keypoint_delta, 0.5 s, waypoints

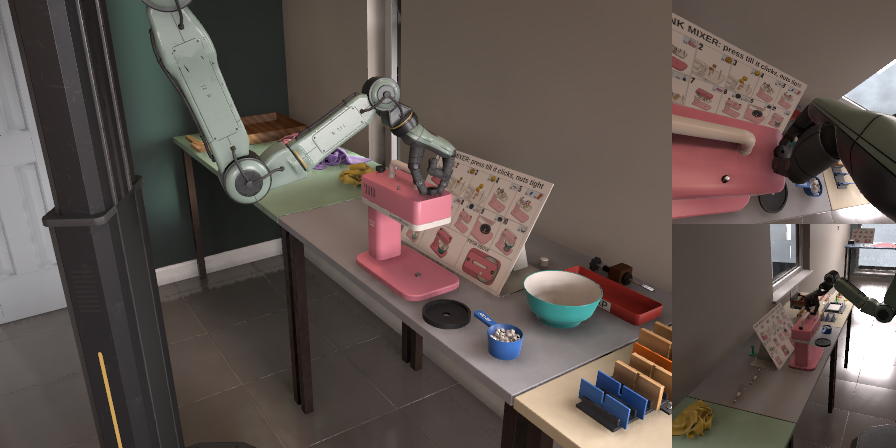R 208 479 1345, 0 100 0, 100 0 9, 8, tips 20 37 148, 21 76 149, 8 54 76, -13 52 67. Base. Camera 1549, -1 39 92, 100 3 0

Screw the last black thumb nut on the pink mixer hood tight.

R500500501514500513488499483t501506499i500494499m500500500r500500500 B500500500
